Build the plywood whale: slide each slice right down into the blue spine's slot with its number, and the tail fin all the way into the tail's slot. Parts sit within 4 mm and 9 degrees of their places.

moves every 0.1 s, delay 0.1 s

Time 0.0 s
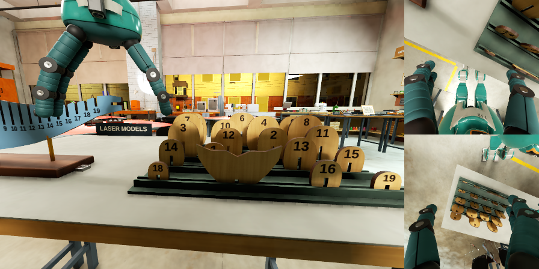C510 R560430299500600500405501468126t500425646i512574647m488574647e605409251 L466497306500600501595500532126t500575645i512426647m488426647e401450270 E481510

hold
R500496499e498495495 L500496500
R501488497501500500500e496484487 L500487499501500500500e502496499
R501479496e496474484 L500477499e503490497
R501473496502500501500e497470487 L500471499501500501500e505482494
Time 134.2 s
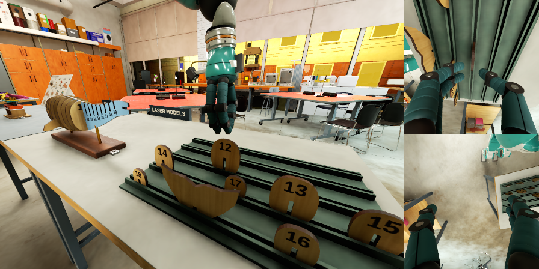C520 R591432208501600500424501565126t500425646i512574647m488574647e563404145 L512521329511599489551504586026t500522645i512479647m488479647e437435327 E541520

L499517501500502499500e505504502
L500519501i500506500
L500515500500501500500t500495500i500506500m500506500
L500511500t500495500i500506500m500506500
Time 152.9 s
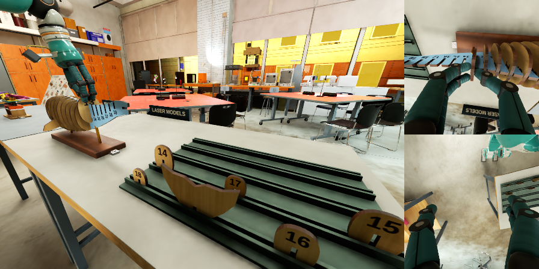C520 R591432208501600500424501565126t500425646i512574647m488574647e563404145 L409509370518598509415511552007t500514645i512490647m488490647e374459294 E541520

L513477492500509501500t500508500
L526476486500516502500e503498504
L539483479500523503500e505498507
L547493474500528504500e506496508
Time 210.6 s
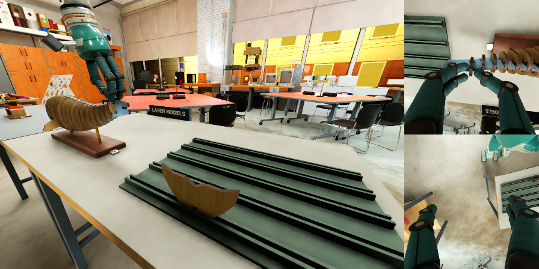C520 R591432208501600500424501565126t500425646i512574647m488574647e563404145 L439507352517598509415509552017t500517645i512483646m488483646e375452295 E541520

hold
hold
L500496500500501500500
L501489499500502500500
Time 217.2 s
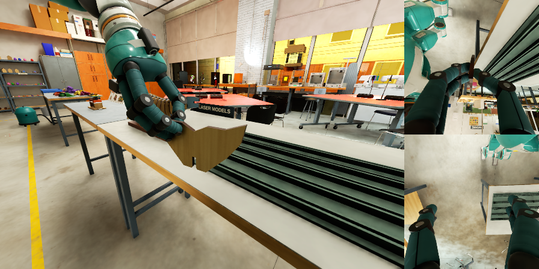C520 R591432208501600500424501565126t500425646i512574647m488574647e563404145 L488515305548582469552502585000t500509645i512492646m488492646e390446310 E541520

B469490538
B483495521
hold
L502502504
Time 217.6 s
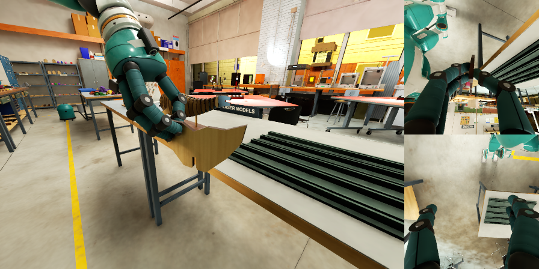C520 R591432208501600500424501565126t500425646i512574647m488574647e563404145 L488515305548582469552501585000t500509645i512492646m488492646e390446310 E541520

hold
hold
hold
hold
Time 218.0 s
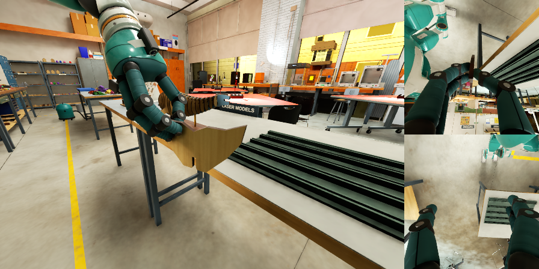C520 R591432208501600500424501565126t500425646i512574647m488574647e563404145 L488515305548582469553502585000t500509645i512492646m488492646e389446310 E541520

hold
hold
hold
hold
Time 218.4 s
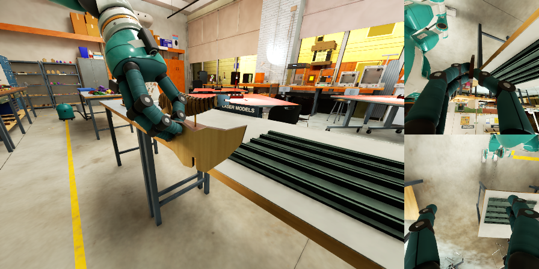C520 R591432208501600500424501565126t500425646i512574647m488574647e563404145 L488515305548582469552502585000t500509645i512492646m488492646e389446309 E541520

L504500505503498500500
L510500511507496501500
L515500517511493501500
L518500521516491502500
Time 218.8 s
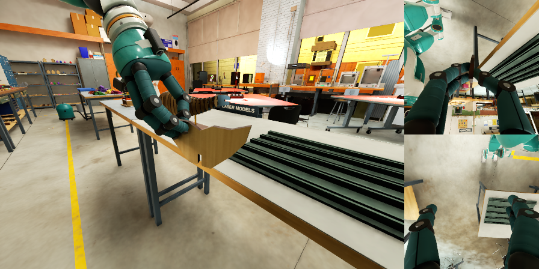C520 R591432208501600500424501565126t500425646i512574647m488574647e563404145 L491515309548585479548494588000t500509645i512492646m488492646e392445311 E541520

L520500523520488502500
L521499523524486502500
L521499522525485502500
L520499521524486502500e540487519
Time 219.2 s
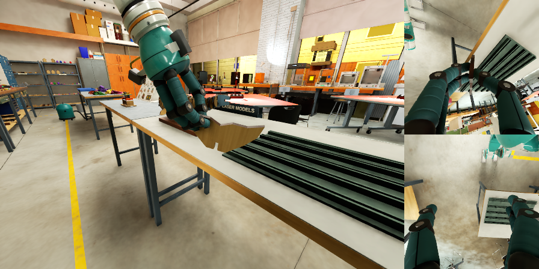C520 R591432208501600500424501565126t500425646i512574647m488574647e563404145 L500515319545587517532466589000t500509645i512492646m488492646e403442318 E541520

Re500500500 L516500516519488501500e543477513
Re500500500 L512499511515491500500e543466504
L508499510512493500500e541466498
L507499510511493501500e540476499
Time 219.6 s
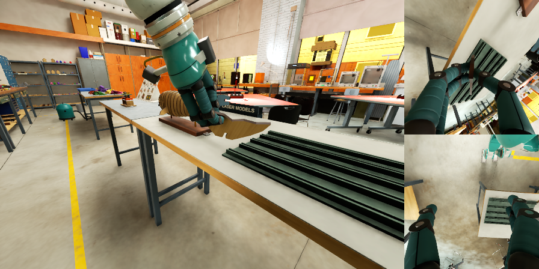C520 R591432208501600500424501565126t500425646i512574647m488574647e563404145 L505515326541581543520446582000t500509645i512492646m488492646e421430321 E541520

L509501512514492501500e543491506
Re502501500 L514502516519489502500e554509513
L518501518523486502500e566519514
L520501519525485502500
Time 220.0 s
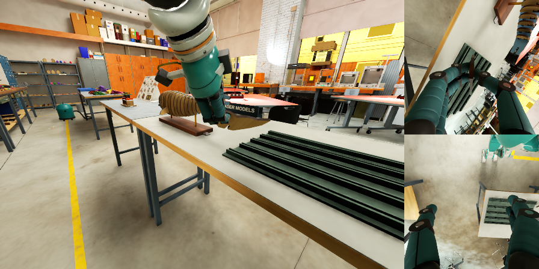C520 R591432208501600500424501565126t500425646i512574647m488574647e563404145 L511515333530567568510427567000t500509645i512492646m488492646e443431325 E541520

L520502520525485502500
L520502522525485502500
L521502524526485502500
L522502526526486502500e561526483
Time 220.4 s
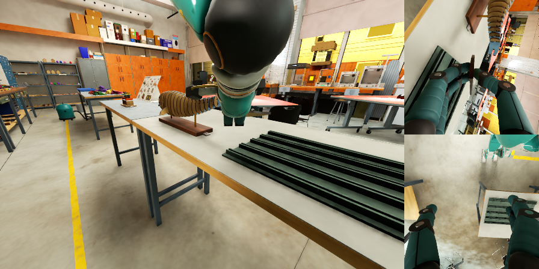C520 R591432208501600500424501565126t500425646i512574647m488574647e563404145 L519515343510537592500407537000t500509645i512492646m488492646e473441323 E541520

L522502527524487502500e552525480
L521501526520489502500e539526484
L516500523514491501500
L509502519508495501500
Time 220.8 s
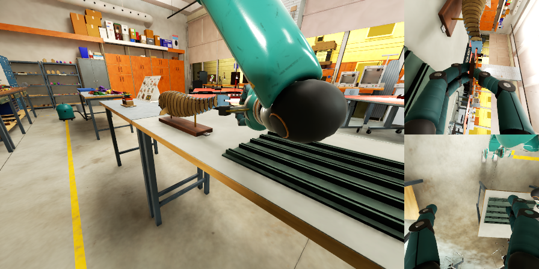C520 R591432208501600500424501565126t500425646i512574647m488574647e564404145 L527515354493509599498400509000t500509645i512492646m488492646e490451317 E541520

L503498515
L499500509501500500500
L498500504
L498501502
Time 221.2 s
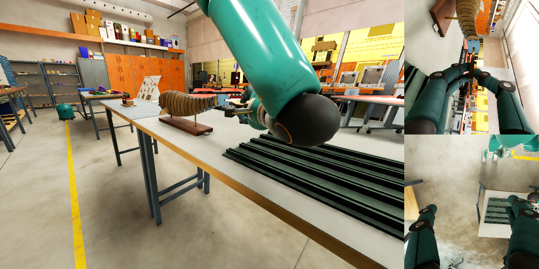C520 R591432208501600500424501565126t500425646i512574647m488574647e564404145 L528515358491505599499400505000t500509645i512492646m488492646e491453317 E541520

L498500502
hold
hold
hold
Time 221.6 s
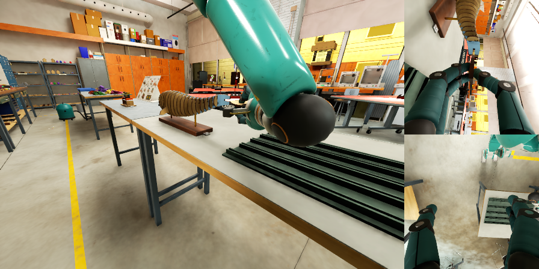C520 R591432208501600500424501565126t500425646i512574647m488574647e563404145 L527515358491505599499400505000t500509645i512492646m488492646e490453317 E541520

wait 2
L498500506
L495500511500499500500
L495500510
L496500506
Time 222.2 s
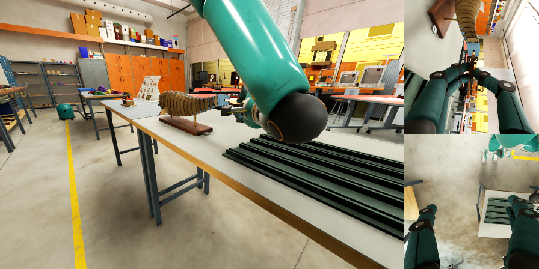C520 R591432208501600500424501565126t500425646i512574647m488574647e564404145 L526515362490505599498400505000t500509645i512492646m488492646e489452318 E541520

L495500506
L493500507
L492500508
L493500508
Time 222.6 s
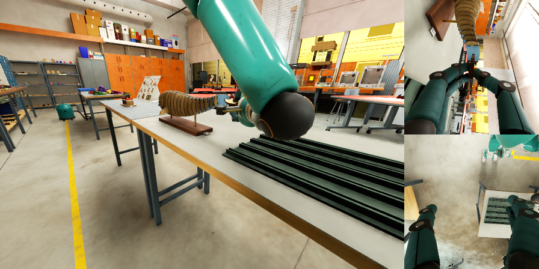C520 R591432208501600500424501565126t500425646i512574647m488574647e563404145 L523515365490505599499400505000t500509645i512492646m488492646e486452320 E541520

L493500508
L493500508
L491500510
L490500512
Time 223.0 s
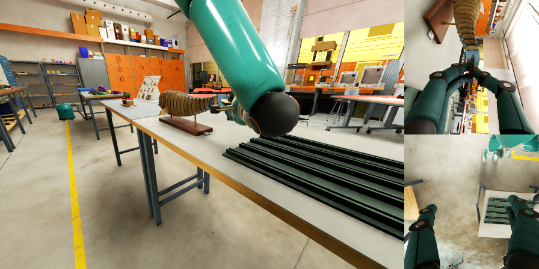C520 R591432208501600500424501565126t500425646i512574647m488574647e563404145 L520515369490505599499400505000t500509645i512492646m488492646e483451321 E541520

L492500509t500477487i500520490m500520490
L495500505
hold
hold
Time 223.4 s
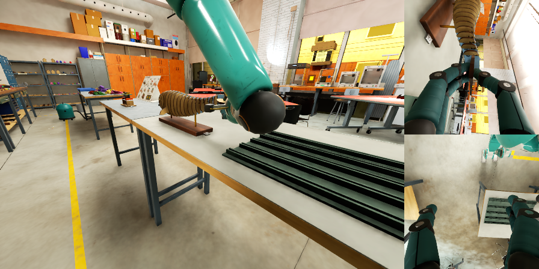C520 R591432208501600500424501565126t500425646i512574647m488574647e563404145 L518515371490505599499400505000t500509645i512492646m488492646e481451322 E541520

L500500501
hold
Lt500482491i500515493m500515493
Lt500494497i500505498m500505498
Lt500501500i500499500m500499500
Lt500502500i500498500m500498500
Lt500503500i500497500m500497500
Lt500504500i500496500m500496500
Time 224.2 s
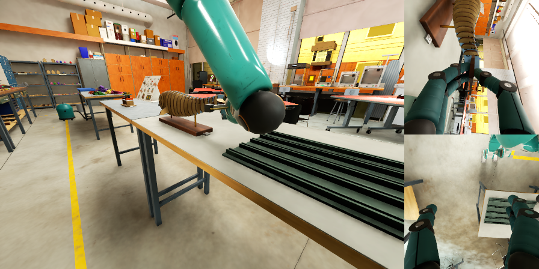C520 R591432208501600500424501565126t500425646i512574647m488574647e564404145 L518515371490505599499400505005t500512645i512490647m488490647e481451322 E541520

Lt500512500i500489500m500489500
Lt500509500
hold
hold
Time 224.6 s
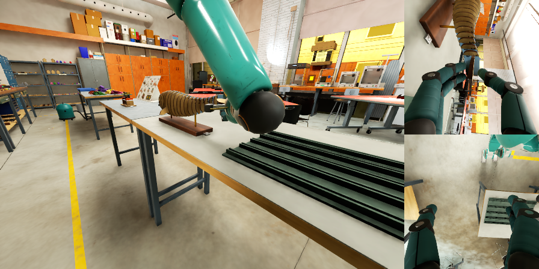C520 R591432208501600500424501565126t500425646i512574647m488574647e563404145 L518515371490505599499400505024t500522645i512480647m488480647e481451322 E541520

L500500499m500499500
L502500495e505498496
L504499488
L508499478
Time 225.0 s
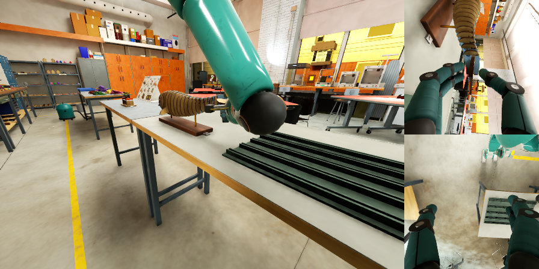C520 R591432208501600500424501565126t500425646i512574647m488574647e563404144 L519515369490505599498400505026t500522645i512479647m488479647e483451321 E541520

L511500470
L514498461
L516497454
L515498456
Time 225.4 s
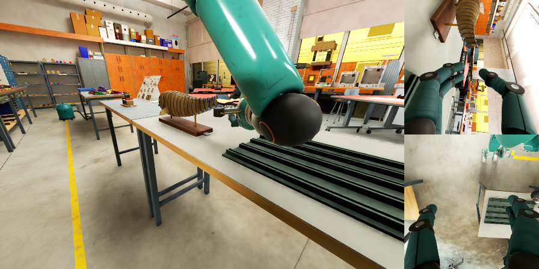C520 R591432208501600500424501565126t500425646i512574647m488574647e563404145 L524514353491506599499400505026t500522645i512479647m488479647e490452317 E541520

L512499464e522501483
L508499476e520496483
L505499485e514496486
L502500493e507498493
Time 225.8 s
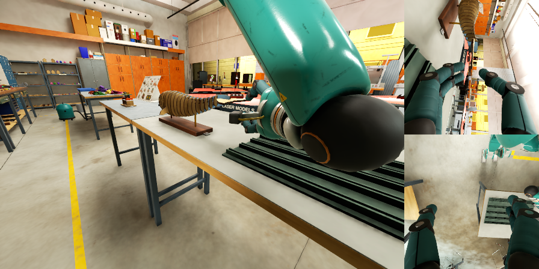C520 R591432208501600500424501566126t500425646i512574647m488574647e563404145 L528514341490505599499400505026t500522645i512479647m488479647e497452310 E541520

hold
hold
hold
hold
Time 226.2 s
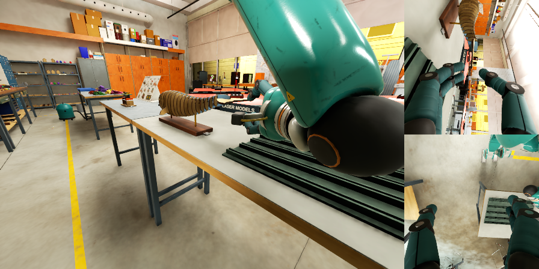C520 R591432208501600500424501565126t500425646i512574647m488574647e563404145 L528514340490505599499400505026t500522645i512479647m488479647e498451310 E541520

hold
hold
hold
hold
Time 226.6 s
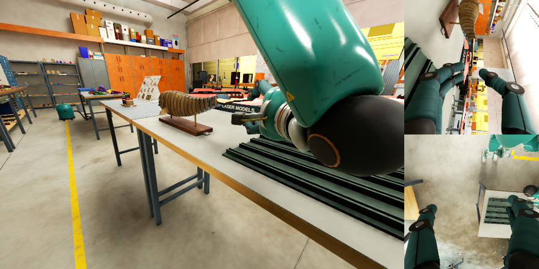C520 R591432208501600500424501565126t500425646i512574647m488574647e563404145 L528514341490505599499400505026t500522645i512479647m488479647e498451310 E541520

hold
hold
hold
hold
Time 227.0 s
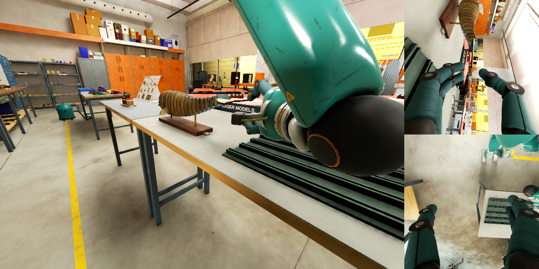C520 R591432208501600500424501565126t500425646i512574647m488574647e563404145 L528514341490505599499400505026t500522645i512479647m488479647e498451310 E541520

done
